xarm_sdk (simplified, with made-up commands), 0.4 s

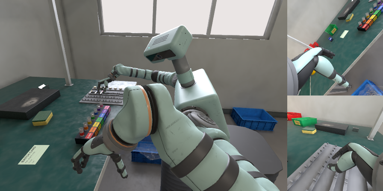R 690 -250 40, -6 64 -76, 100 10 0, 9, tips 13 24 104, 13 55 106, 5 36 62. L 355 433 194, 0 0 -100, -100 0 0, 81, tips 13 10 103, 18 -89 104, 3 -90 105. Base. Camera 224 648 494, 17 -88 -44, -98 -19 1
right.set_servo_cartesian([690.4, -250.1, 40.2, 179.8, -40.2, 95.6])
right.set_gripper_position(97)
right.move_thumb(13.0, 24.0, 104.2)
right.move_index(13.0, 55.4, 105.6)
right.move_middle(5.2, 36.2, 61.9)
left.set_servo_cartesian([355.2, 433.2, 194.1, 179.9, -0.1, -90.1])
left.set_gripper_position(850)
left.move_thumb(12.7, 10.3, 103.3)
left.move_index(17.8, -89.0, 104.3)
left.move_middle(3.4, -89.5, 105.3)
base.move(0.0, 0.0, 0.0)

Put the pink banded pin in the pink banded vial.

right.set_servo_cartesian([691.4, -259.5, 32.2, 179.8, -39.8, 95.6])
right.set_gripper_position(95)
right.move_thumb(13.2, 23.8, 104.2)
right.move_index(13.0, 55.0, 104.9)
right.move_middle(5.2, 36.2, 62.1)
left.set_servo_cartesian([355.2, 433.4, 193.9, 179.9, -0.1, -90.0])
base.move(0.0, -0.1, 0.0)
